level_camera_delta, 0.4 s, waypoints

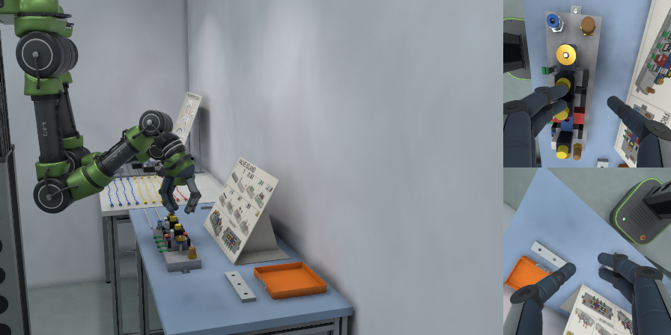R -196 412 1425, 0 100 0, -88 0 47, 29, tips 0 -24 146, 12 22 146, -12 23 147. L -240 525 1795, -1 100 0, 95 1 30, 54, tips 0 36 146, 12 -35 145, -12 -35 147. Base. Camera 1453, 0 21 98, 100 0 0

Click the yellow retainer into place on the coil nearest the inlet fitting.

R502500500500500500501t500500500i500500500m500500500 L500494500500500499501t500500500i500499503m500500500 B500500500
